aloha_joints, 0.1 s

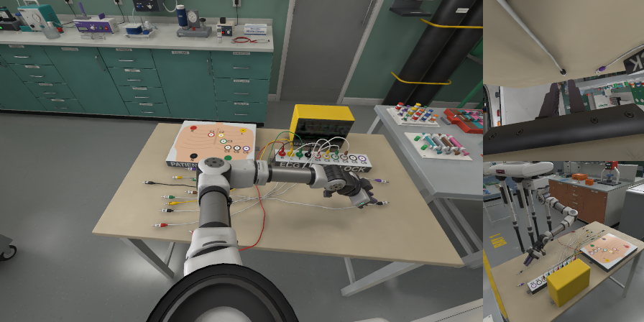R joints -3 73 101 101 110 27 -3, 514 -552 870, -15 -81 -57, 99 -17 -2, 17. Torso joints 685. Base. Camera 247 -17 1475, 66 -15 -74, -22 -98 0
[-0.054, 1.280, 1.771, 1.771, 1.928, 0.471, -0.054, 0.16, 0.685, 0.000, 0.000, 0.000]

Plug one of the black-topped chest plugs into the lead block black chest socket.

[-0.055, 1.270, 1.772, 1.770, 1.952, 0.474, -0.072, 0.16, 0.685, 0.000, 0.000, 0.000]
